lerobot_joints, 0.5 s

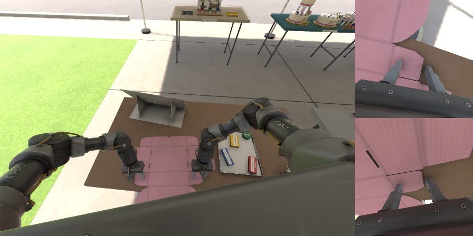R joints 59 23 -124 96 -46 -11 -13, 269 -167 802, -33 12 -94, -15 -99 -7, 56. L joints 55 22 -108 83 -64 -10 -39, 323 188 801, -35 -2 -94, 15 99 -7, 56. Torso joints 929. Base. Head -10 54. Camera 123 -13 1615, 58 -10 -81, -17 -98 0
{"right_j1.pos": 59.4, "right_j2.pos": 22.9, "right_j3.pos": -123.6, "right_j4.pos": 95.6, "right_j5.pos": -46.3, "right_j6.pos": -11.4, "right_j7.pos": -13.2, "right_grip.pos": 51, "left_j1.pos": 55.3, "left_j2.pos": 22.1, "left_j3.pos": -108.4, "left_j4.pos": 82.8, "left_j5.pos": -63.9, "left_j6.pos": -9.5, "left_j7.pos": -39.0, "left_grip.pos": 51, "t1.pos": 929.2, "forward.pos": 0.0, "left.pos": 0.0, "turn_left.pos": 0.0, "pan.pos": -10.0, "tilt.pos": 54.1}

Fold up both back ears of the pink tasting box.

{"right_j1.pos": 58.5, "right_j2.pos": 22.6, "right_j3.pos": -123.7, "right_j4.pos": 93.9, "right_j5.pos": -45.6, "right_j6.pos": -11.3, "right_j7.pos": -14.3, "right_grip.pos": 51, "left_j1.pos": 54.6, "left_j2.pos": 21.7, "left_j3.pos": -108.7, "left_j4.pos": 81.3, "left_j5.pos": -63.1, "left_j6.pos": -9.6, "left_j7.pos": -40.0, "left_grip.pos": 51, "t1.pos": 929.0, "forward.pos": 0.0, "left.pos": 0.0, "turn_left.pos": 0.0, "pan.pos": -9.9, "tilt.pos": 54.0}
